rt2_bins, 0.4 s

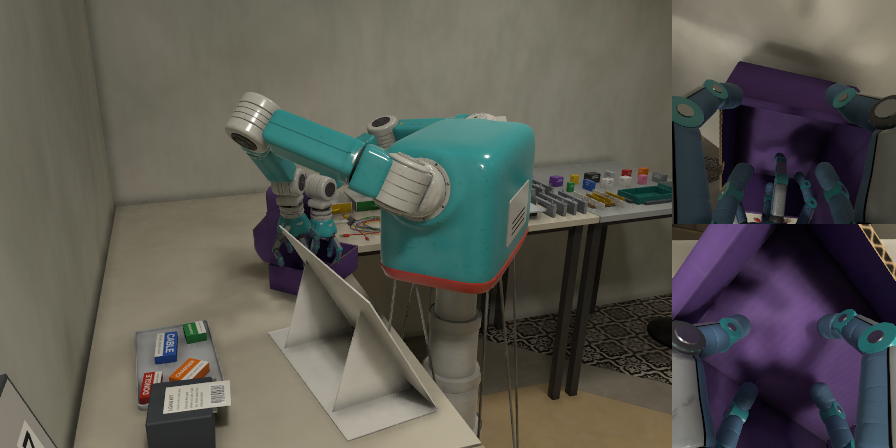R 424 -92 864, -1 0 -100, 1 100 0, 66, tips 0 -40 123, 40 0 123, 0 40 123, -39 0 123. L 407 66 935, 2 -17 -99, 54 83 -13, 80, tips 0 47 123, 46 0 123, 0 -46 123, -46 0 123. Base. Camera -364 1275 1538, 45 -83 -34, -88 -47 -1

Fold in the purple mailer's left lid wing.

0 136 127 101 127 127 126 120 128 128 128 128 128 128 128 128 128 128 128 128 151 194 125 68 113 92 93 128 128 128 128 128 128 128 128 128 128 128 128 128 128 128
